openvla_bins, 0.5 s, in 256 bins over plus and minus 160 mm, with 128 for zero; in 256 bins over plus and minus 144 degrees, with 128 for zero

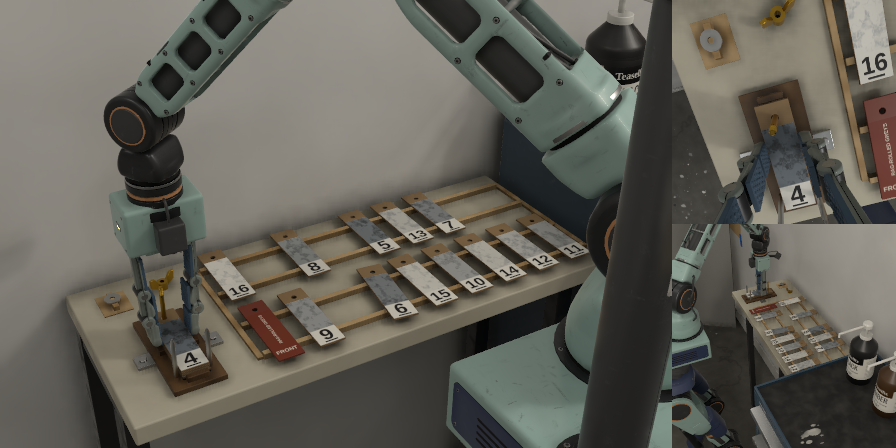R -203 121 1157, 2 86 52, 88 -26 40, 35. Base. Camera 738, -1 -86 -51

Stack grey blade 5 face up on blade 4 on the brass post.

128 121 123 128 128 128 92 128 128 128
